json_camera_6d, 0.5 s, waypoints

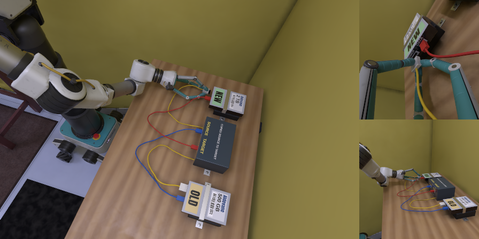R 112 -125 926, 93 27 26, -35 41 84, 2, tips 0 -15 197, 4 0 199, -3 0 199. Camera 781, 8 -48 -87
{"arm": {"position": [0.112, -0.125, 0.926], "rotation": [-0.119, 0.873, -0.473, -0.351, 0.409, 0.842], "gripper": 0.002, "thumb": [0.000, -0.015, 0.197], "index": [0.004, 0.000, 0.199], "middle": [-0.003, 0.000, 0.199]}}

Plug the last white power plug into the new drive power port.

{"arm": {"position": [0.122, -0.121, 0.925], "rotation": [-0.074, 0.879, -0.471, -0.355, 0.418, 0.836], "gripper": 0.053, "thumb": [0.000, 0.014, 0.185], "index": [-0.037, -0.021, 0.173], "middle": [0.038, -0.021, 0.172]}}
